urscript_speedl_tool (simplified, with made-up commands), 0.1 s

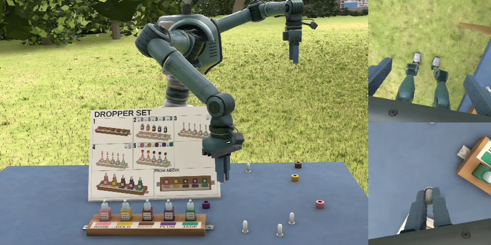R 89 494 1264, 0 100 -1, -77 0 -64, 10. L 443 262 1974, 0 100 0, -8 0 -100, 110. Base. Camera 612, -1 25 97, 100 4 0

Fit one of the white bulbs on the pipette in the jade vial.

right: speedl(in_tool([-0.048, 0.267, 0.006, 0.02, 0.00, -0.23]), a=5)
right: rq_move(255)
left: speedl(in_tool([0.000, 0.000, 0.000, 0.00, 0.00, 0.00]), a=5)
left: rq_move(0)
set_base([0.000, 0.000, 0.00])
